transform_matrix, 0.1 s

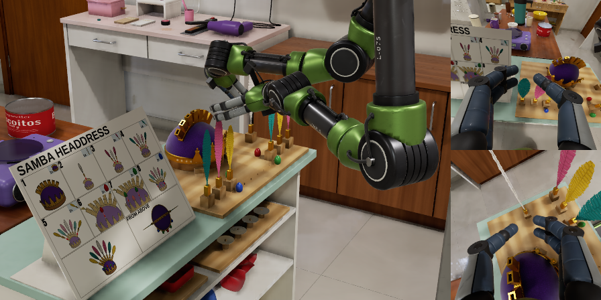R 598 -405 175, -16 -62 -77, -90 41 -14, 24, tips 0 -22 145, 12 20 146, -12 20 146. L 476 -38 276, 91 -10 -41, -11 -99 0, 24, tips 0 21 146, 12 -20 147, -12 -20 147. Base. Camera -159 1366 816, 38 -84 -39, -91 -41 0
right matrix: -0.399 -0.902 -0.164 0.598 -0.672 0.409 -0.618 -0.405 0.625 -0.136 -0.769 0.175; gripper: 0.024; thumb: 0.000 -0.022 0.145; index: 0.012 0.020 0.146; middle: -0.012 0.020 0.146
left matrix: 0.404 -0.105 0.908 0.476 -0.045 -0.994 -0.095 -0.038 0.913 -0.002 -0.407 0.276; gripper: 0.024; thumb: 0.000 0.021 0.146; index: 0.012 -0.020 0.147; middle: -0.012 -0.020 0.147
base: 0.000 0.000 0.000

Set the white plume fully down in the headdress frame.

right matrix: -0.223 -0.965 -0.140 0.590 -0.637 0.253 -0.728 -0.428 0.738 -0.073 -0.671 0.117; index: 0.012 0.020 0.147; middle: -0.012 0.020 0.147
left matrix: 0.404 -0.105 0.909 0.476 -0.045 -0.994 -0.095 -0.038 0.914 -0.002 -0.407 0.276; thumb: 0.000 0.022 0.146
